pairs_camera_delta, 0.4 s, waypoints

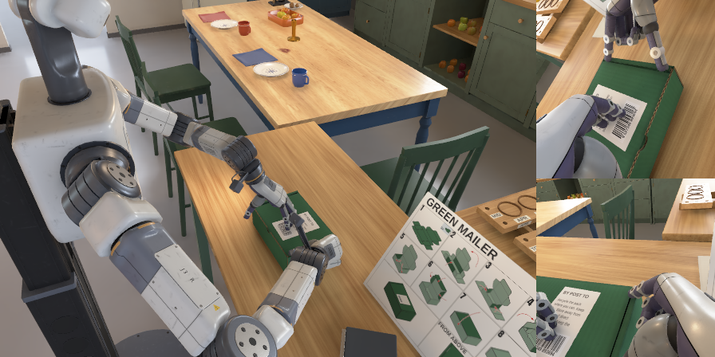R 120 180 1144, -28 18 94, 91 -27 32, 73, tips 18 -14 123, 17 105 124, 7 43 74, -10 40 66, -21 39 60. L -1 118 1209, -14 77 62, -97 -22 6, 96, tips 15 13 122, 22 -106 124, 5 -110 124, -12 -107 121, -28 -103 103. Base. Camera 1700, -2 -80 -60

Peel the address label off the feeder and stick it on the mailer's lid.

R: position x=+0 y=+4 z=+3 rotation rx=-0.3 ry=-0.1 rz=+0.3 grip=-15 thumb thumb_x=-7 thumb_y=+4 thumb_z=+1 index index_x=-4 index_y=+1 index_z=-1 ring ring_x=+0 ring_y=+0 ring_z=+0 little little_x=+0 little_y=+0 little_z=+0 | L: position x=-14 y=+16 z=-14 rotation rx=+0.0 ry=-0.6 rz=+1.0 thumb thumb_x=+0 thumb_y=+0 thumb_z=+0 middle middle_x=+0 middle_y=+9 middle_z=+3 ring ring_x=+0 ring_y=+0 ring_z=+0 little little_x=+0 little_y=-1 little_z=-1 | base forward=+0 left=+0 turn_left=+0.0
